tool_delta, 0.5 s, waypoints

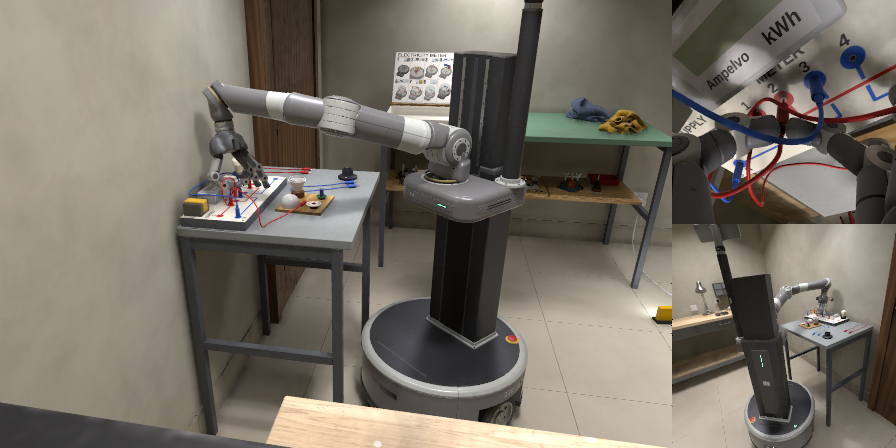R -319 524 1517, 11 98 -17, 78 2 62, 4, tips 0 -16 159, 30 97 176, 0 11 161, -30 95 176. Base. Camera 1396, 0 39 92, 100 1 0

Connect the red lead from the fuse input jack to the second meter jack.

R500500503500500500496t500515491i500500500m500477485r500501500 B500500500
